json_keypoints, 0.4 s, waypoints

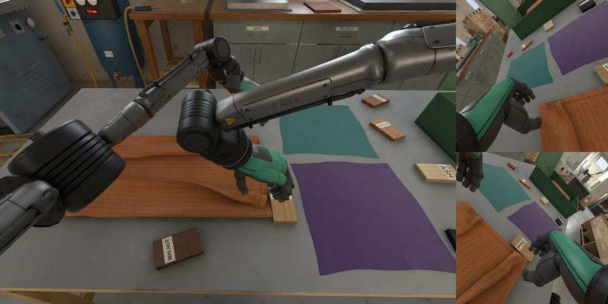R 414 -64 892, 0 -1 -100, 20 -98 1, 42, tips 15 18 124, 21 75 125, 4 75 125, -13 76 122, -28 77 109. L 639 -70 888, 0 0 -100, -27 96 0, 43, tips 15 -18 125, 21 -76 126, 4 -75 125, -12 -76 122, -28 -78 109. Base. Head 0 35. Camera 166 0 1247, 70 0 -71, 0 -100 0
{"right": {"points": [414.6, -62.7, 1011.9, 408.0, -33.6, 891.6, 420.4, -94.3, 892.2], "thumb": [14.9, 18.1, 124.0], "index": [21.0, 75.2, 125.3], "middle": [3.8, 75.0, 125.4], "ring": [-12.6, 76.0, 121.6], "little": [-27.9, 77.2, 109.0]}, "left": {"points": [639.0, -70.0, 1007.5, 630.1, -39.7, 887.6, 647.1, -99.9, 887.4], "thumb": [15.0, -17.9, 124.6], "index": [20.6, -75.6, 125.8], "middle": [3.7, -75.3, 125.1], "ring": [-12.5, -75.8, 121.6], "little": [-27.6, -77.7, 109.3]}, "base": [0.0, 0.0, 0.000], "head": [-0.001, 0.612]}

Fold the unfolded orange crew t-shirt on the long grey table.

{"right": {"points": [414.9, -55.7, 947.5, 408.6, -26.9, 827.2, 420.8, -86.9, 827.8], "thumb": [15.2, 18.2, 124.6], "index": [20.6, 74.7, 124.9], "middle": [3.9, 75.1, 125.4], "ring": [-12.6, 76.1, 121.6], "little": [-27.9, 77.4, 109.0]}, "left": {"points": [639.0, -64.3, 943.5, 630.2, -33.1, 823.8, 647.1, -93.0, 823.1], "thumb": [15.1, -17.9, 124.6], "index": [20.7, -74.7, 125.3], "middle": [3.7, -75.5, 125.2], "ring": [-12.5, -75.6, 121.6], "little": [-27.5, -77.6, 109.3]}, "base": [0.0, -0.1, 0.000], "head": [-0.001, 0.609]}
